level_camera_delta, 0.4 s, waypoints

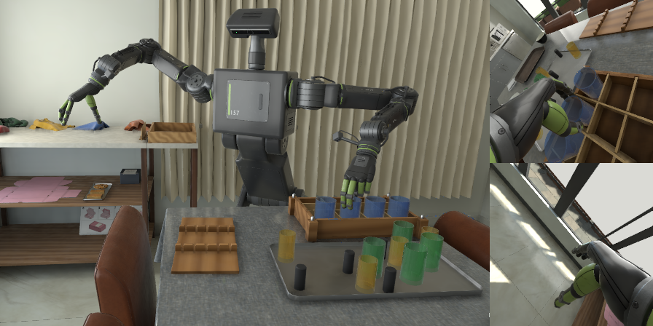R -568 212 1393, 0 100 0, -87 0 -49, 96, tips 15 -12 123, 21 106 124, 4 106 125, -13 107 122, -28 104 102. L 323 369 1091, -1 100 1, 52 -1 86, 52, tips 15 -12 124, 24 -78 126, 6 -78 125, -10 -42 56, -22 -42 51. Base. Camera 1219, 1 24 97, 100 -4 0

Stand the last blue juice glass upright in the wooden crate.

R500500500t500500500 L500499500500500500503t500503500i500498500m500498500r500501500l501500501 B500500500
